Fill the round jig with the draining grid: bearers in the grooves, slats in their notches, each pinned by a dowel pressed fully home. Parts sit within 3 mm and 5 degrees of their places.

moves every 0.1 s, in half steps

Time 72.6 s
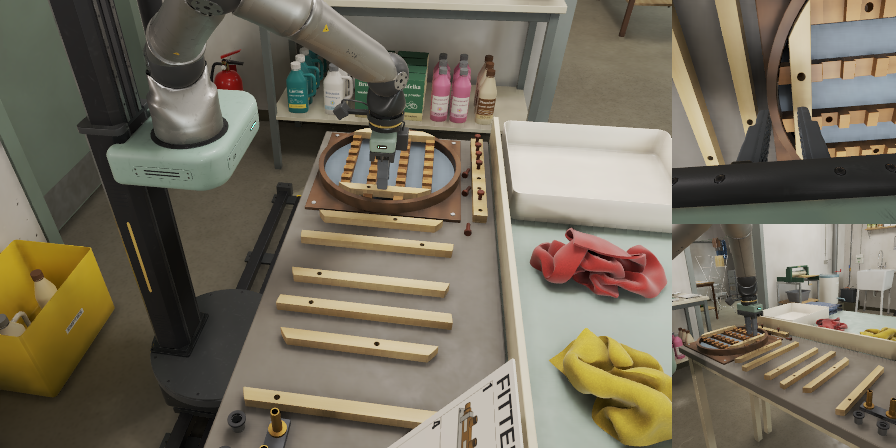C539 R521656482500600500517500599026e457546442

R488534434
R493536465
R498530488
R501516498
hold
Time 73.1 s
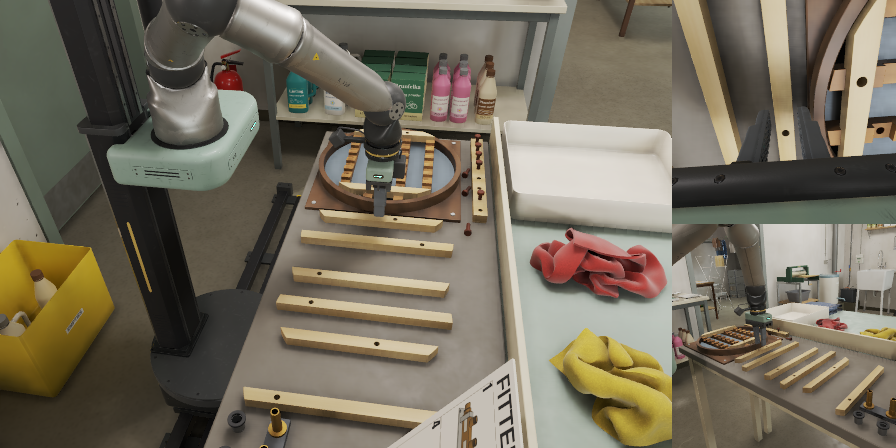C539 R519665470500600500517500599026e455550438

hold
hold
R500512500
R498524499
R500528500
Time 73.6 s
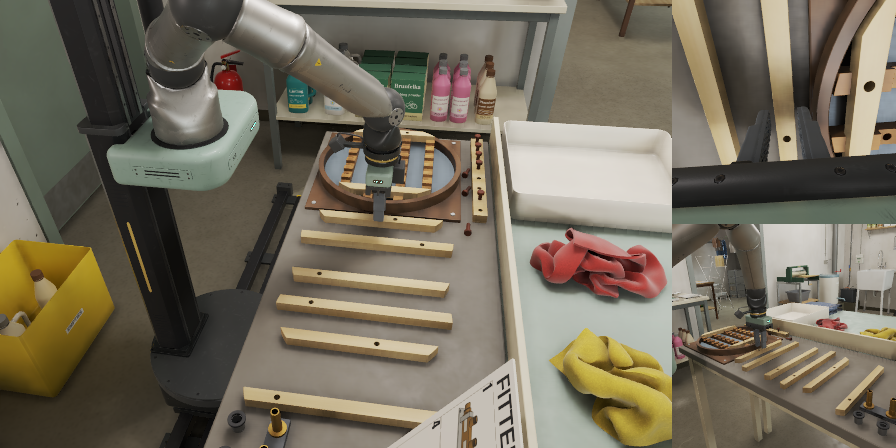C539 R519668470500600500517500599026e457552438

R500526500
R500522500
R500514500
hold
R500502500500500500474
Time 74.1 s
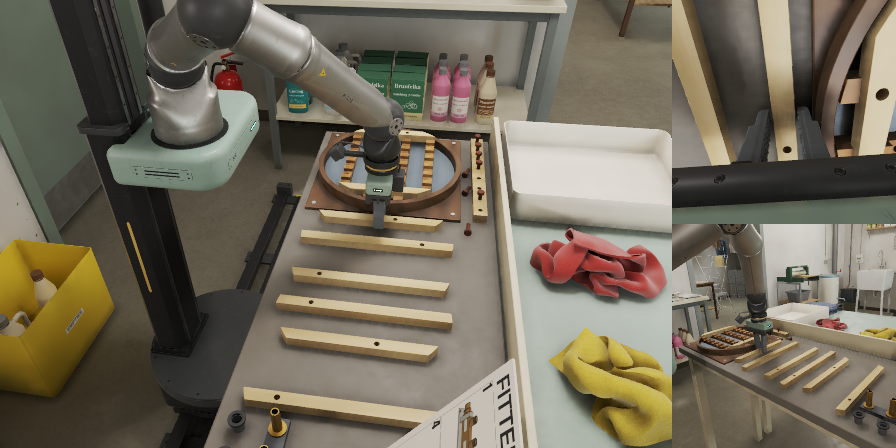C539 R519672470500600500517500599026e459554437

hold
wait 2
R500498500
R500482500
R499462502500502500500e482482501
R501440513500506500500
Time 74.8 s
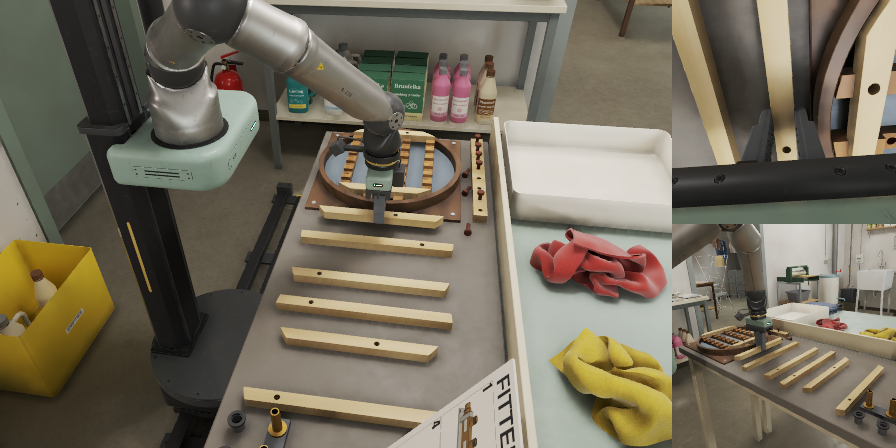C539 R519669470500600500517500598020e457552437

R506430526501514503500
R508444542500534504500
R508468553500554504500
R507482555502562505500
R507490551502562505500e528484531
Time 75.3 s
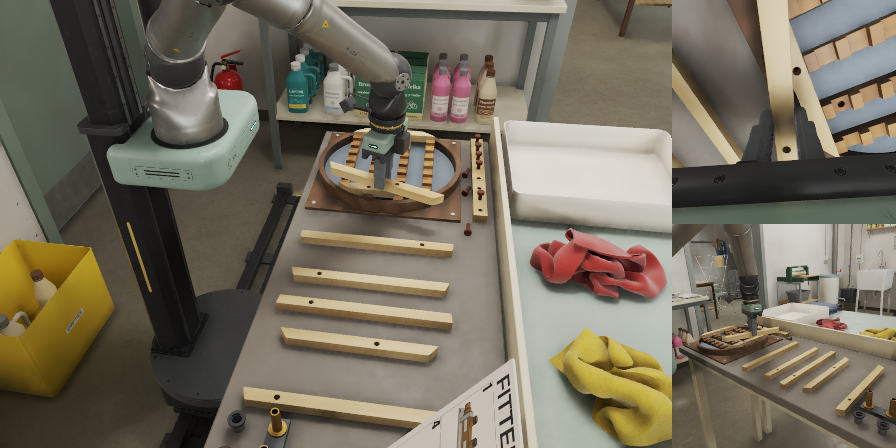C539 R521655482497600501553501585020e460542447

R507494546502562505500e527488529
R508496544500562506500e526486532
R506496542500562506500
R506498542502562505500
R506498542502564505500
